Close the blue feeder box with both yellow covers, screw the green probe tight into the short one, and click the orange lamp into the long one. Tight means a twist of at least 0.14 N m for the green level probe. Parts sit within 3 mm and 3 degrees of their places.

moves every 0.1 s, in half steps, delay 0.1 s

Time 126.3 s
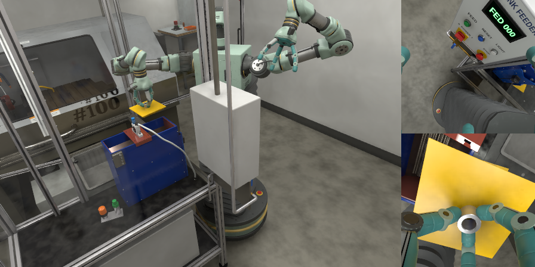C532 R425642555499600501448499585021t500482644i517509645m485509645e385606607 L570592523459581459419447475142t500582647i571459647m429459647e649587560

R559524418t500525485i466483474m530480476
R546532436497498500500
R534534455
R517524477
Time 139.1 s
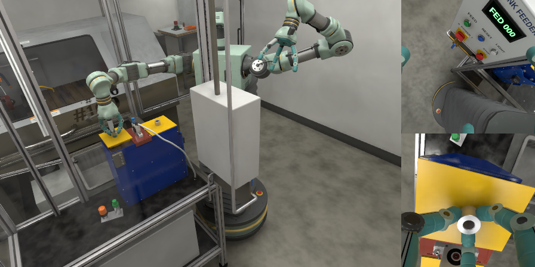C532 R391650509500600500468500595020t500483645i516510645m484509645e403604578 L571592523459581459419447475142t500582647i571459647m429459647e649587560

R500526506489498494500
R501524504491500494500
R500516503494500497500
R499510504
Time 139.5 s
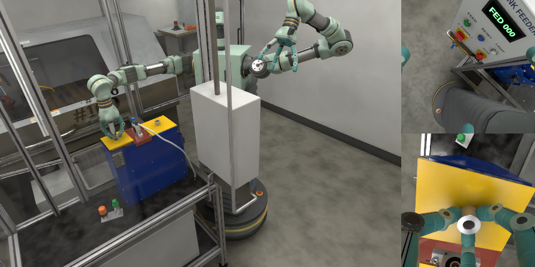C532 R392655509504600493468507594020t500483645i516510645m484509645e399610582 L570592524459581459419447476142t500582647i571459647m429459647e649587560

R496502510
R496500513
R497502509504500501500
R499504504509500506500
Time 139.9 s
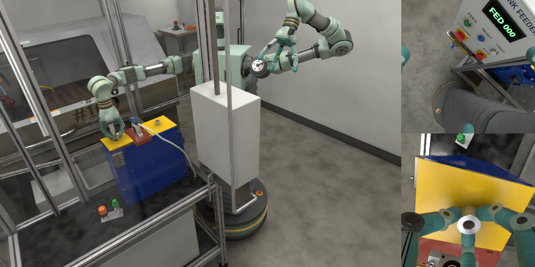C532 R391655510503600493468508594020t500483645i516509645m484509645e398610583 L571592523459581459419447475142t500582647i571459647m429459647e649587560

R500506500511500508500
R500506500510500507500
R500506500507500504500
R500504500
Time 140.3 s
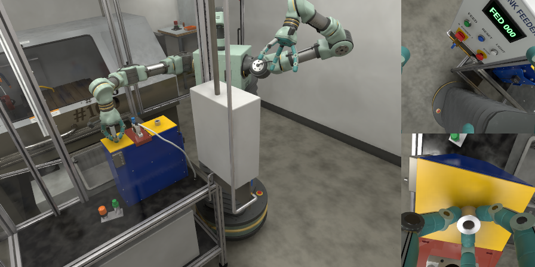C532 R391657509499600500467500594020t500483645i516509645m484509645e401609579 L571593523459581459419446475142t500582647i571459647m429459647e649587560

hold
R500502503
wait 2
Rt500514493i481489489m518489489
R500500503t500499500i499500500m501500500
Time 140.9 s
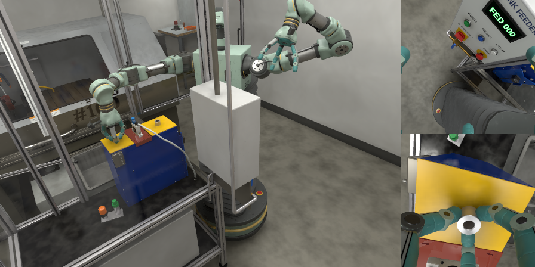C532 R391657509499600500467499595021t500483645i516510645m484509645e402609578 L571592524459581459419446475142t500582647i571459647m429459647e649587560

R500498503t500498500i501501500m499500500
R500492503t500498500i502501500m498501500
R501474504496500501500t500497500i502501500m498501500
R503452508490500504500t500494500i505502500m495503500
R506430514483500509500t500494501i505502501m495503501
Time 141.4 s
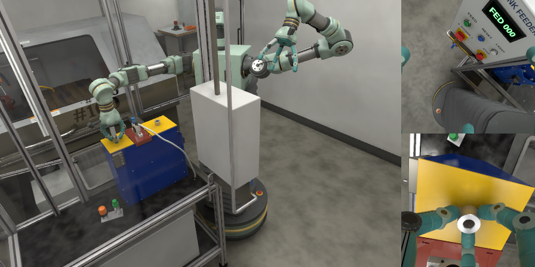C532 R391656509499600500467500595027t500479645i519511646m481511646e402608578 L570593523459581459419447475142t500582647i571459647m429459647e649587560

R506422520477500511500t500495501
R500430514475498514500e472490543
R489446503476498516500i501501500
R473468487479496516500m499501500
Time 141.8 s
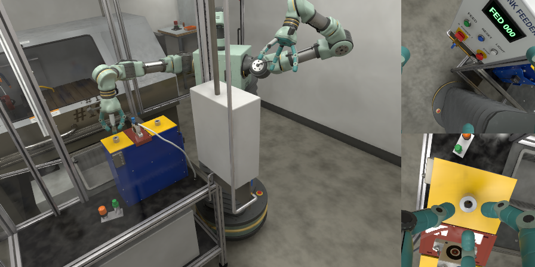C532 R392642511491598485466511593038t500473646i523513647m477513646e395604588 L571592524459581459419446476142t500582647i571459647m429459647e649587560

R463484478479494516500
R460504478483494514500
R465514485489494511500
R476512493
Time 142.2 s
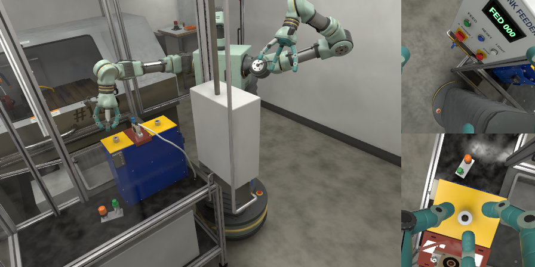C532 R386640507483595474462518591039t500473646i524514647m476514646e394605589 L570593523459581459419447475142t500582647i571459647m429459647e649587560

R489504500497498503500
hold
hold
hold
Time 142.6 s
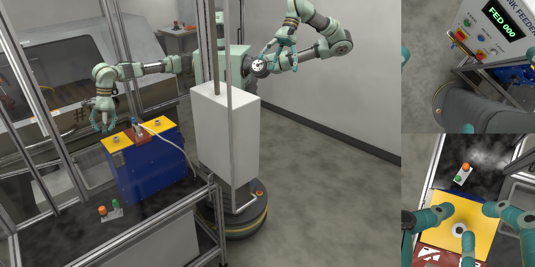C532 R383642505481594471460519590039t500473646i524514647m476514646e394607590 L570592524459581459419447475142t500582647i571459647m429459647e649587560

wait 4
R501498504
hold
hold
hold
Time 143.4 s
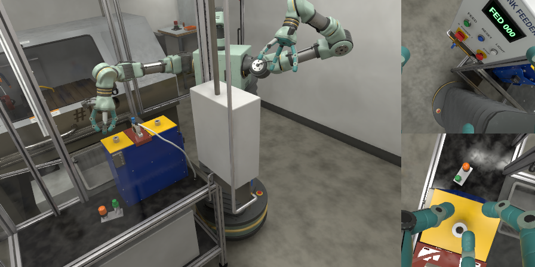C532 R383642505481594471460519590039t500473646i524514647m476514646e394607590 L570592523459581459419447475142t500582647i571459647m429459647e649587560

R497498506
R494498511 B500501502
R490498516500502500500 B501501504
R487498521 B502502506
R482498527500504500500 B502503508
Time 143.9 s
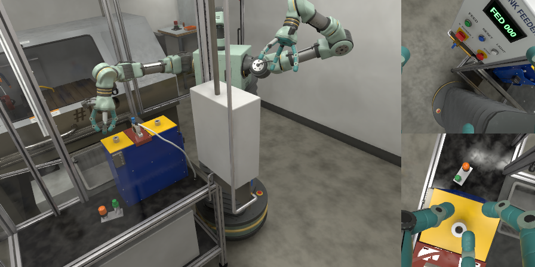C532 R383642506481594471460519590039t500473646i524514647m476514646e393607590 L572592524459581458419447475142t500582647i571459647m429459647e650587561

R478498534500504500500 B502503510
R476498541500506500500 B503504512
R469496548500506500500 B504505514
R465498553500508500500 B504505516
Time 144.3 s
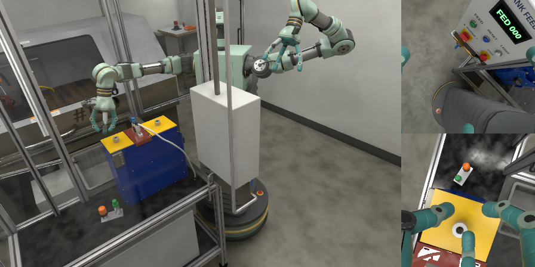C532 R383642505481594471460519590039t500473646i524514647m476514646e392608590 L575592523460581457420447472142t500582647i571459647m429459647e652587563

R462498555500508500500 B504505517
R458498562500510500500 B504506518
R455498568500510500500 B504507520
R455496571500510500500 B505507521
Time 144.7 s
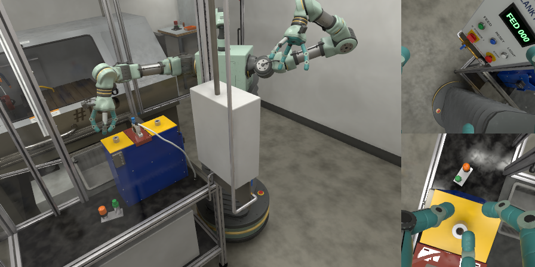C532 R383642505481594471460519590039t500473646i524514647m476514646e390608589 L582592524463581455422447468142t500582647i571459647m429459647e656587567

R452496574500510500500 B505507522
R450496574500510500500 B505507523
R448498578500512500500 B506508523
R447498580500512500500 B506508523
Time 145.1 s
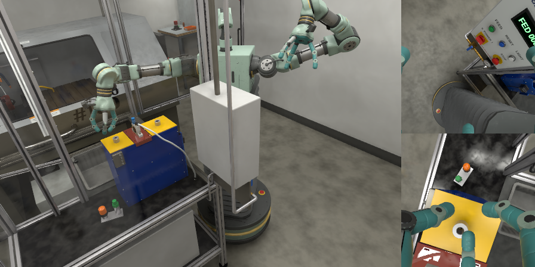C532 R383642505481594471460519590039t500473646i524514647m476514646e389609589 L591592525466581453424446462142t500582647i571459647m429459647e663587574

R445498581500512500500 B505508524
R447498582500510500500 B505508525
R448496584500512500500 B506508524
R448496581500512500500 B506507523
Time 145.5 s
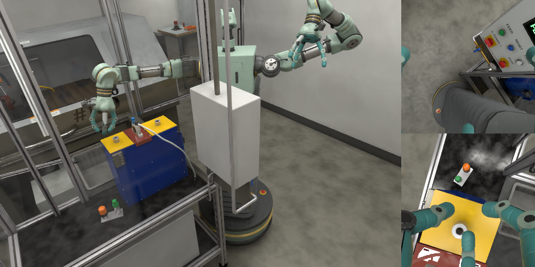C532 R383642505481594471460520589039t500473646i524514647m476514646e389610589 L599592526469581450427447457142t500582647i571459647m429459647e667587579

R447498577501512499500 B505507523
R448500575501510499500 B505507523
R451498575500510500500 B505507522
R455496571500510500500 B505507521
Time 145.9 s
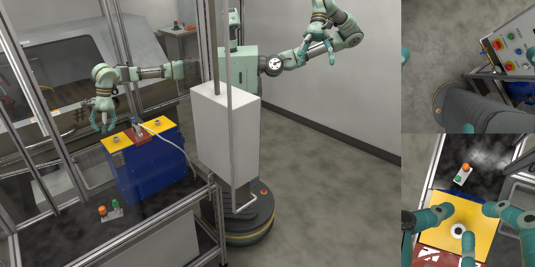C532 R382642506481594471460520590039t500473646i524514647m476514646e389611589 L607592528473581448430447452142t500582647i571459647m429459647e672587585

R457496567500510500500 B505507520
R461498562500508500500 B505506518
R462498558500508500500 B504505517
R465498553500508500500 B503505515
